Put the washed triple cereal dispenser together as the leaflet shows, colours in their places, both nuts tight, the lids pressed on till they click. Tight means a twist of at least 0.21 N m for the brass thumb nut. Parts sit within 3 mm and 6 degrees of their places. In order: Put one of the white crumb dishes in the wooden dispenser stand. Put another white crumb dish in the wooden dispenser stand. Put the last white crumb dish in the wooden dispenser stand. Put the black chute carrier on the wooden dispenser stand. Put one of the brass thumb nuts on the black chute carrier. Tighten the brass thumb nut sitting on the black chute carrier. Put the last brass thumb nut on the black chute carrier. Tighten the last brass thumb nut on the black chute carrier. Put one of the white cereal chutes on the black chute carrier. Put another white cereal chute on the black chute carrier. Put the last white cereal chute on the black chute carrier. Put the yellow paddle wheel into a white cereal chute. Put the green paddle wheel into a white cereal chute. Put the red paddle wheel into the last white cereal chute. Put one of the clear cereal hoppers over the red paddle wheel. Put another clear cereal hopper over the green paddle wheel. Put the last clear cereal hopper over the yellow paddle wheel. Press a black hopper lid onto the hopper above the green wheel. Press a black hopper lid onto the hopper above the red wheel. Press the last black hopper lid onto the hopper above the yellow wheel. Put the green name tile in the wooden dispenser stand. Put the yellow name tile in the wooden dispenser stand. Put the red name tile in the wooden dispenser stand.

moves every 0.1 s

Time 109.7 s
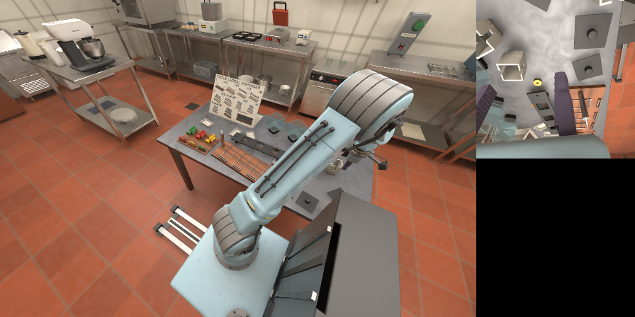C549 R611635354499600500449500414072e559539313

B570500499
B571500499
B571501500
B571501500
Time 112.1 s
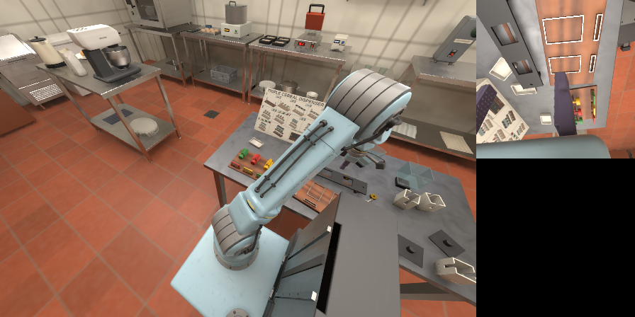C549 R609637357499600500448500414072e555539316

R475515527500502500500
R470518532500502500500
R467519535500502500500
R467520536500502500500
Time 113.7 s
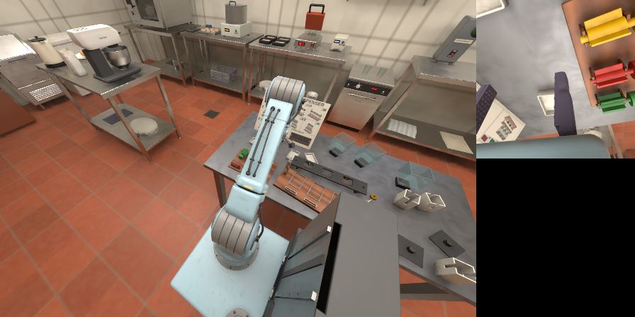C549 R552670417500600500437500422072e533559362

R466520537500502499500
R466520537500502500500
R468520535500502500500
R470518532501502500500
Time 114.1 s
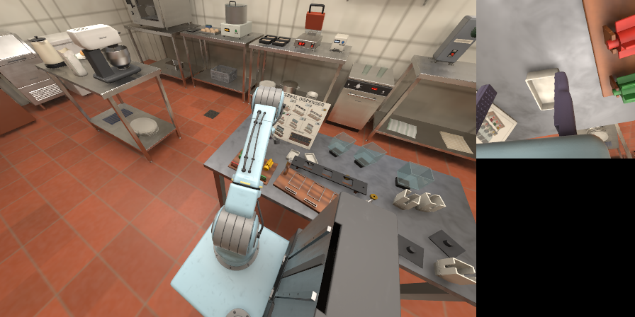C549 R537679433500600499435500424072e524571373

R476514526501502500500
R483510518
R491505509500501500500
R497501503
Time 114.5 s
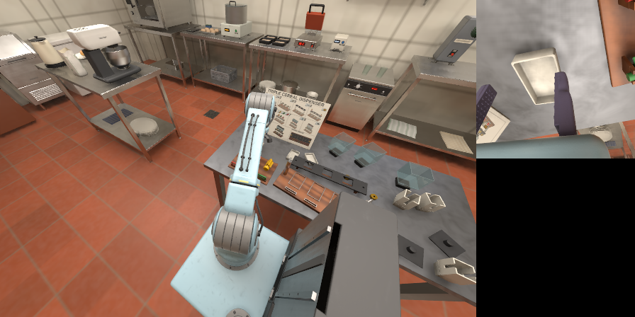C549 R531683439500600500433500426072e518578378

hold
hold
R498510499
R496520497
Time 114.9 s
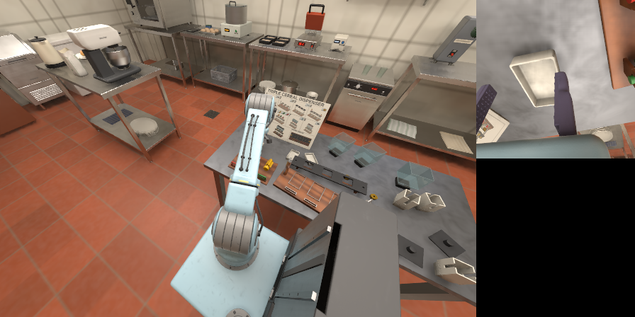C549 R530685439500600500433500426072e518579379

R498523498
R501517501501500500500
R502509502
hold
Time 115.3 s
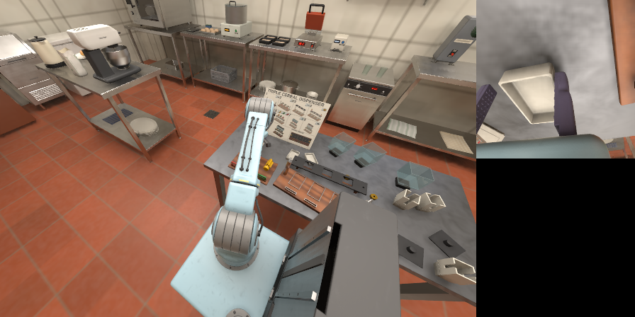C549 R530691439500600501433501426072e519584380

R500500500
R500501499500500500460
R500501499500500500460
R500500500500500500460
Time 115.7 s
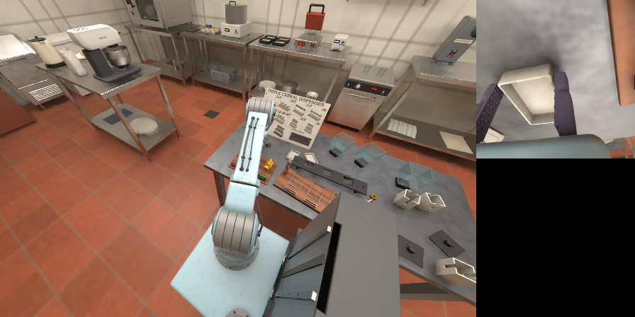C549 R530692439500600501433501426056e519584380

R500499501500500500460
R500500500500500500490
R500500500500500500490
R500500500500500500490
hold
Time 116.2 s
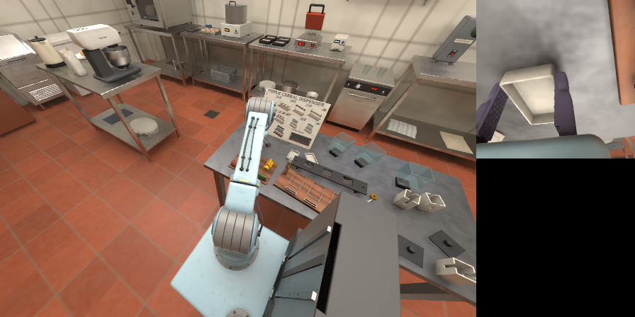C549 R530692439500600501433501426055e519584380

hold
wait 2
R504491496500502500500
R509482491500506500500
R517474484500512500500
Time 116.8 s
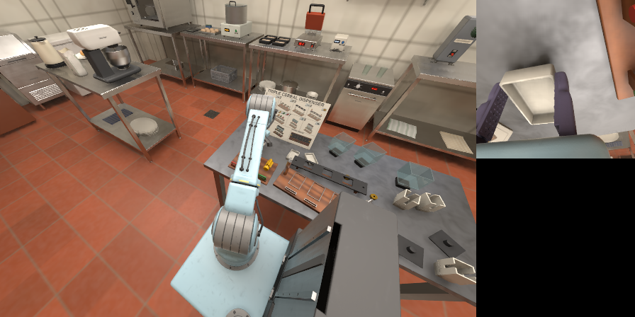C549 R533687436500600501428501430055e519580379

R523472477500517500500
R528470473500520500500
R530469471500522500500
R530468470499522500500
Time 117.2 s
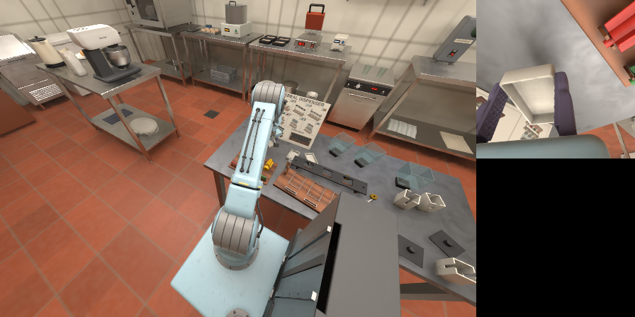C549 R545673425501600501410501456055e523567371

R529467468499522500500
R525468467500522501500
R523467465500523500500
R521467464499522500500
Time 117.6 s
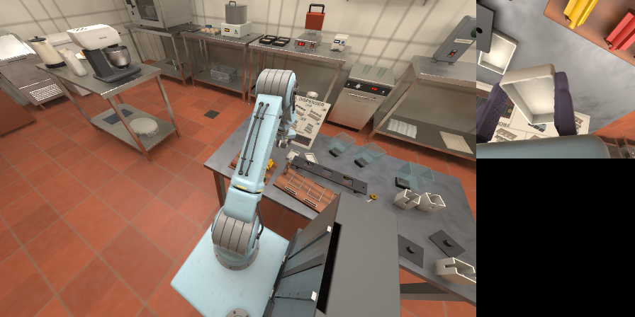C549 R556659410501600500401501488055e525553361

R520467464499522500500
R520467463500522500500
R519469463500522500500
R517477463500522501500
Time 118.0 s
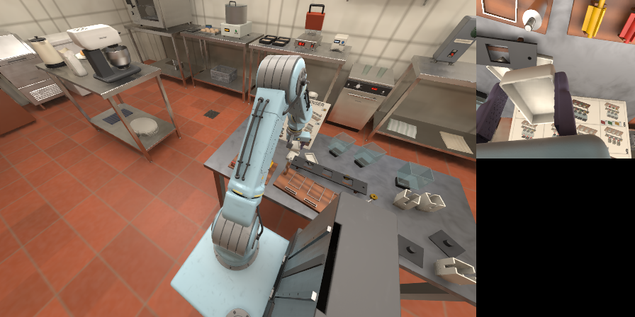C549 R565646394501600500402501521055e524541349

R515486462499522501500
R512498465499519500500
R508510472500515500500
R506527478500512500500
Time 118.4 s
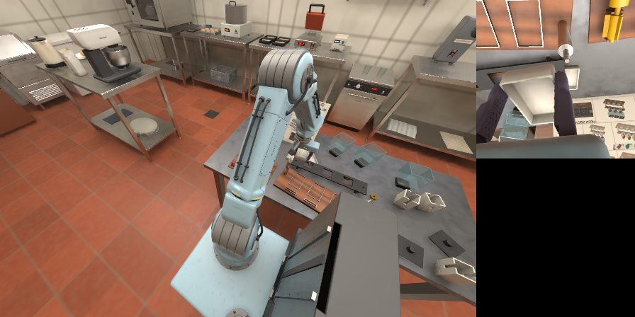C549 R569647381500600500411500546055e525537343

R505540480500510500500
R503547483500509500500
R503548485500508500500
R502548487500507499500
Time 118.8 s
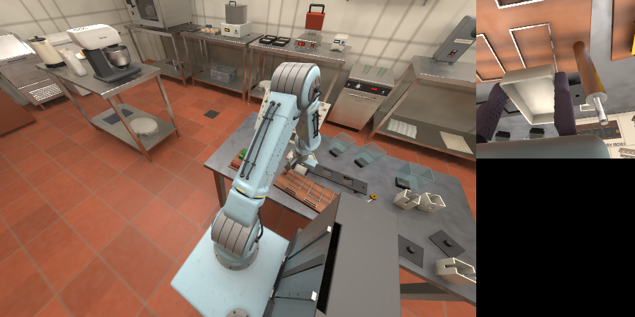C549 R571667373500600500418500558055e534545349

R502547489500506499500
R501537492500504500500
R500525495500502500500
R500513497
